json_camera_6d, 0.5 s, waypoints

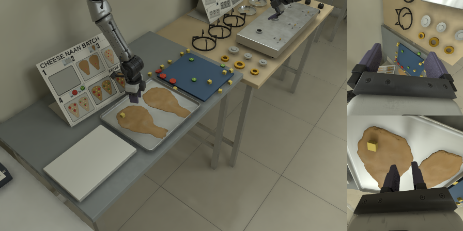R -171 -81 1442, -1 69 72, 22 -70 68, 29. L 457 -531 1580, -55 16 82, 53 82 20, 94. Base. Camera 1065, 1 -69 -72
{"right": {"position": [-0.171, -0.081, 1.442], "rotation": [-0.977, -0.159, 0.145, 0.215, -0.703, 0.678], "gripper": 0.029}, "left": {"position": [0.457, -0.531, 1.580], "rotation": [0.646, -0.547, 0.533, 0.534, 0.822, 0.198], "gripper": 0.094}, "base": [0.000, 0.000, 0.000]}

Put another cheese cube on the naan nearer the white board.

{"right": {"position": [-0.119, -0.176, 1.530], "rotation": [-0.839, 0.391, -0.378, -0.543, -0.611, 0.576], "gripper": 0.029}, "left": {"position": [0.457, -0.530, 1.580], "rotation": [0.646, -0.547, 0.533, 0.534, 0.822, 0.197], "gripper": 0.094}, "base": [0.000, 0.000, 0.000]}
